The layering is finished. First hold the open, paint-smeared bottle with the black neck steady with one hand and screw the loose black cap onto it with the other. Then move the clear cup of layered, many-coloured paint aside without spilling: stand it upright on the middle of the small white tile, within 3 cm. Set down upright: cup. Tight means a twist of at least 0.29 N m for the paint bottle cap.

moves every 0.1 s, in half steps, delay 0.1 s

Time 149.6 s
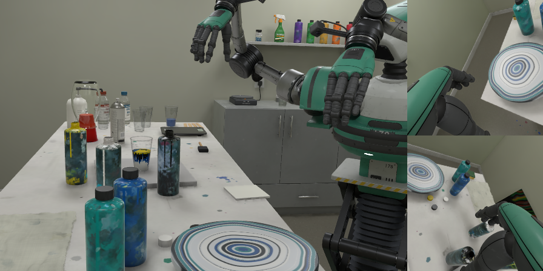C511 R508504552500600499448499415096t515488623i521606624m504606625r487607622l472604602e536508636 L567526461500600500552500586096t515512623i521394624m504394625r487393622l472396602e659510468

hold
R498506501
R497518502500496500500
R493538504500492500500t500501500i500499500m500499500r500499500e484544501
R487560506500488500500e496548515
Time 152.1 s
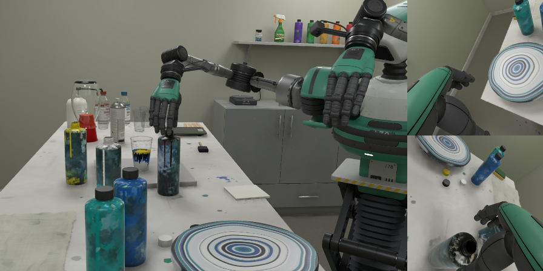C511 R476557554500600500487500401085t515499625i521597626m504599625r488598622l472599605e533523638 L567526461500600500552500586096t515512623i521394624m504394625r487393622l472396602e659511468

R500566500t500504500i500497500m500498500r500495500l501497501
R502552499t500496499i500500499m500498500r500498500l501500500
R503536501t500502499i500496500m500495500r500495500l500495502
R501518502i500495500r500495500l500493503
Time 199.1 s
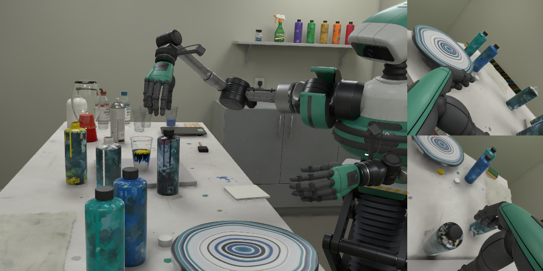C511 R468541568500600500486500401091t515494625i521600625m504599625r487600622l472597606e527537631 L561572504410517540540500592096t515511623i521395624m504395625r487394622l472397603e691580477

R443518591
R447534589t500499500i500501500m500502500
R450550584r500501500
R454562575t500499500i500501500m500502500l500501499
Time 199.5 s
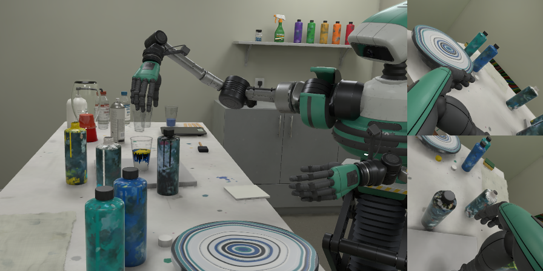C511 R456546587500600499486499401093t515493624i521601625m504601625r487601622l472600604e527536631 L561572504410517540540500592096t515511623i521395624m504395625r487394622l472397603e691580478

R466574557m500501500r500501500
R479578536500500500500
R489562519l500499501e505518504
R497540507
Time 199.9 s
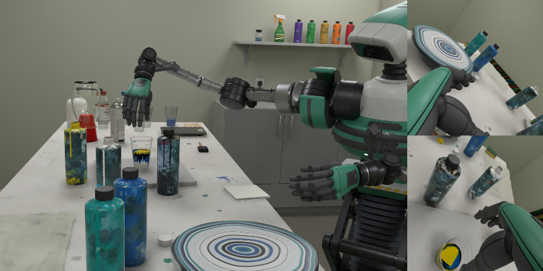C511 R450562598501600500486500401095t515492624i521602625m504602625r487602622l472601604e528539632 L560572504410517539540500592096t515511623i521395624m504395625r487394622l472397603e691580478

R500518500l500499501
Rl500501500
hold
hold
hold
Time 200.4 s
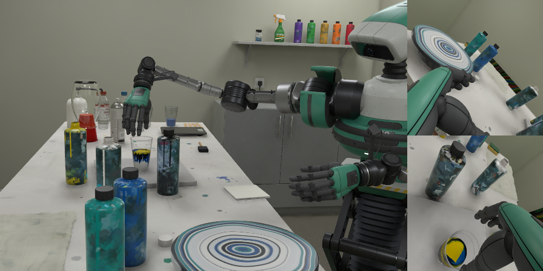C511 R450565599500600500486500401095t515492624i521602625m504602625r487602622l472600605e528540633 L561572504410517540540500592096t515511623i521395624m504395625r487394622l472397603e691580478

hold
hold
R502498499
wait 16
R505508504
R508518509t500502500i500498500m500498500r500498500l500501500
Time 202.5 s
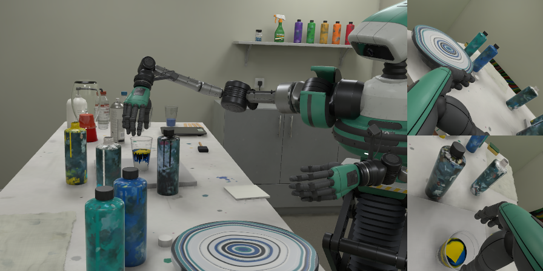C511 R450565598500600500486500401095t515492624i521602625m504602625r487602622l472600605e529540633 L561572504410517540540500592096t515511623i521395624m504395625r487394622l472397603e691580478

R508528509t500505501i500497501m500499500
R506532506t500502500i500498500m500498500l500498501
R502536503t500501500m500499500r500497500
R501534502t500504501i500498500r500495500l500496502
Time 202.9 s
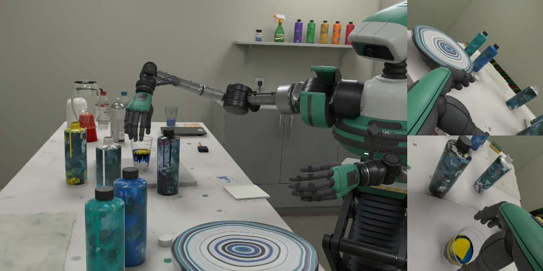C511 R451572600500600500486500401089t515495625i521599626m504600625r487600622l472599605e531543636 L561572504410517540540500592096t515511623i521395624m504395625r487394622l472397603e691580478

R501532502t500504500i500498500m500496500r500496500l500499500
R500524500i500496500m500495500r500495500l500497501
R500512500m500495500r500495500l500498501
Rt500502499i500497499m500495500l500496502
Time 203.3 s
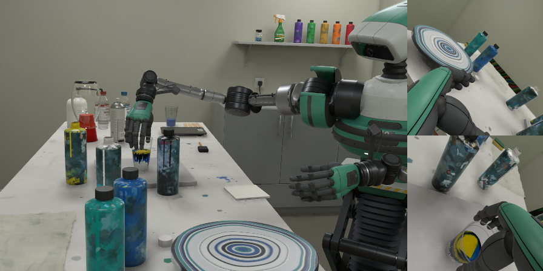C511 R451578600500600500486500401081t515499625i521595626m504596625r487594622l472596606e531544636 L561572504410517539540500592096t515511623i521395624m504395625r487394622l472397603e691580478

Rt500503500i500497500m500495500
Rt500506500i500494500m500493500r500496500l500497501
Rt500510500i500490500m500490500r500491500l500493501
Rt500511500i500489500m500488500r500488500l500488501
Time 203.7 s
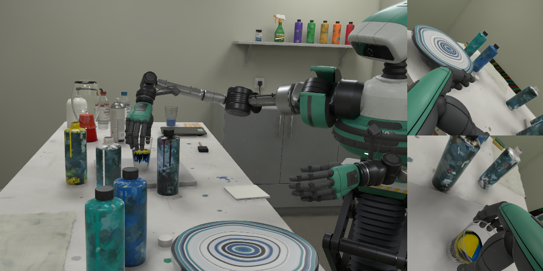C511 R451578600500600500486500401071t515504625i521590626m504589625r487589622l472591608e531545636 L561572504410517540540500592096t515511623i521395624m504395625r487394622l472397603e691580478

Rt500510500i500489500m500488500r500488500l500486501
Rt500498500i500488500m500501500r500489500l500489500
Rt500503500i500501500m500500499r500499500l501500500
Rt500510500i500501500m500500499l500504500
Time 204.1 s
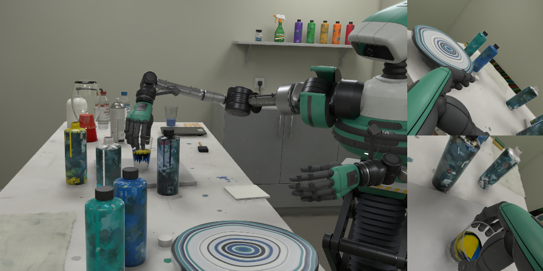C511 R451578600500600500486500401060t516505625i521578626m504583626r487577622l472576609e531545636 L561572504410517540540500592096t515511623i521395624m504395625r487394622l472397603e691580478

Rt500513500m500498500r500503500
Ri500498500m500497500r500499500l499500500
Rt499509499i500496499m500495499r500499500l500499500
Rm500495499
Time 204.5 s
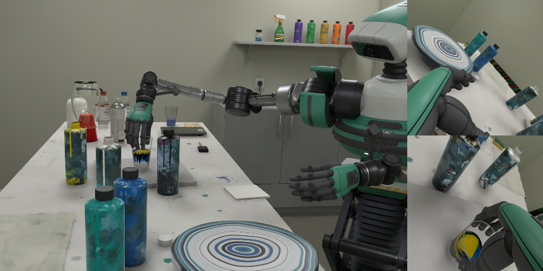C511 R451578600500600500486500401058t516509625i521582626m504584625r487580622l472580609e531545636 L561572504410517540540500592096t515511623i521395624m504395625r487394622l472397603e691580478

hold
Rr501498499
hold
hold
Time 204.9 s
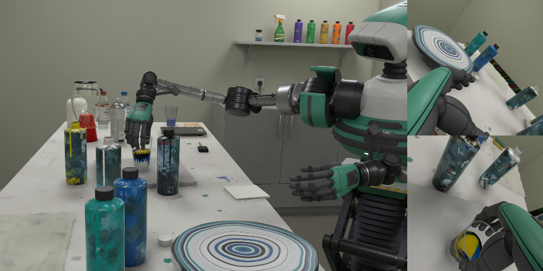C511 R451578600500600500486500401058t516509624i521581625m504584625r487580622l472579609e531545636 L561572504410517540540500592096t515511623i521395624m504395625r487394622l472397603e691580478

hold
hold
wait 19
R502492499
R502482499500498500500
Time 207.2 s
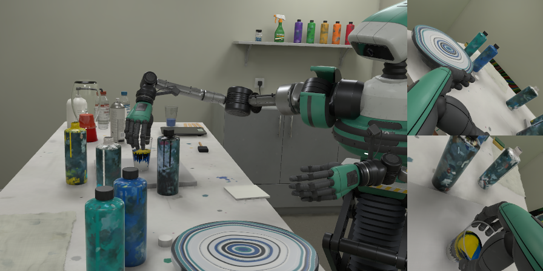C511 R451578600500600500486500401058t516509624i521581625m504584625r488580621l472579609e531545636 L560572504410517540540500592096t515511623i521395624m504395625r487394622l472397603e691580478

R505468497500492500500
R513458494500488500500
R533456485500484500500
R554462476502478499500e510518508
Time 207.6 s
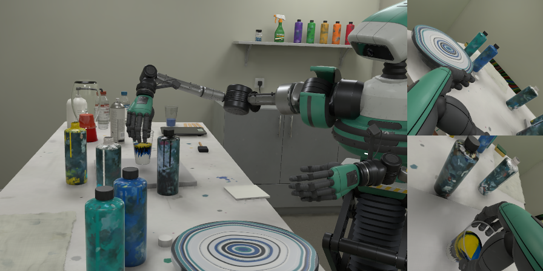C511 R455570598500600500495500400058t516509624i521581625m504584625r488580621l472579609e531543636 L560572504410517540540500592096t515511623i521395624m504395625r487394622l472397603e691580478

R569470470502476499500
R576476466500478500500
R580482465500478500500
R580484465499478498500
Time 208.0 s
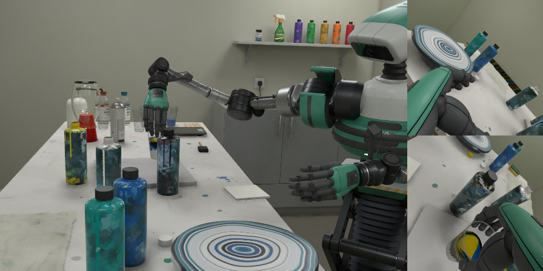C511 R470565592499600500512500401058t516509624i521581625m504584625r488580621l472579609e536549640 L560572504410517540540500592096t515511623i521395624m504395625r487394622l472397603e691580478

R579486464499478498500
R581488462501476497500
R581492462501476497500
R581496462499478498500e522502519
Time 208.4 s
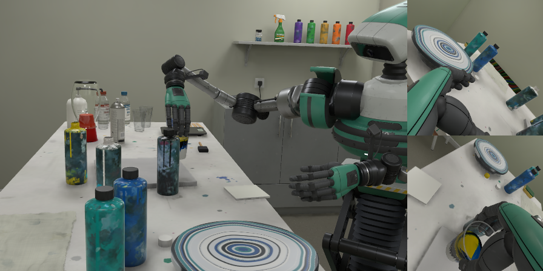C511 R487562584499600501529501404058t516509624i521581625m504584625r488580621l472579609e540552643 L560572504410517540540500592096t515511623i521395624m504395625r487394622l472397603e691580478

R582502464499478498500e521492520
R582504464499476498500e518496517
R581508462499476498500e513506508
R580512461499478498500e509510503
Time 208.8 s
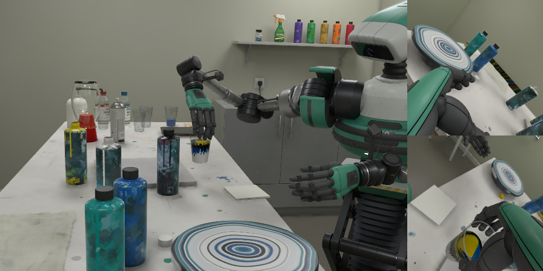C511 R505563576499600500545501411058t516509624i521581625m504584625r488580621l472579609e544552647 L561572504410517540540500592096t515511623i521395624m504395625r487394622l472397603e691580478

R579514464499478498500e509510503
R580518465499478498500t498509500i499497500m501496500r500499500e509508503
R579518466499478498500e507504503
R578520465499478498500e503502501
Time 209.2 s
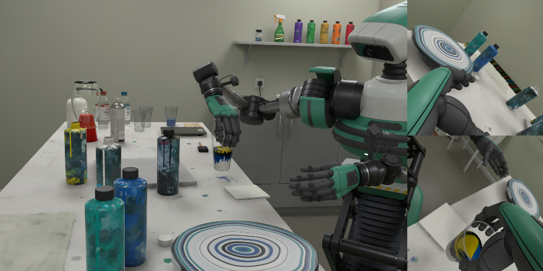C511 R521567568499600500559501419058t515509624i521581625m504584625r488580621l472579609e546554648 L560572504410517539540500592096t515511623i521395624m504395625r487394622l472397603e691580478

R571524466501478497500e499504498
R560528471499478498500
R543536481499480498500
R525542490499484498500t501509499i500497500r500499500
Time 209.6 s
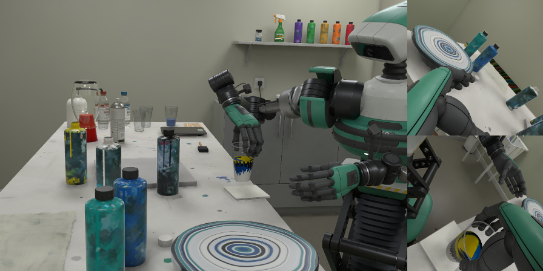C511 R535574562500600501571501430058t514509624i521581625m505584625r488580622l472579609e546554648 L561572504410517540540500592096t515511623i521395624m504395625r487394622l472397603e691580478

R509534496499490498500
R504526499500494500500
R500518500
R500512500
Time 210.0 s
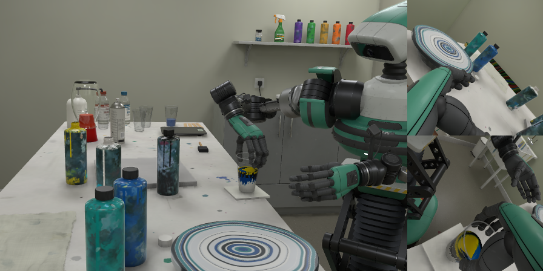C511 R536580562500600501575500434058t515510624i521581625m505584625r487581622l472579609e546553648 L560572504410517540540500592096t515511623i521395624m504395625r487394622l472397603e691580478

R500506500
hold
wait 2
R500504500
R500504500500500500500
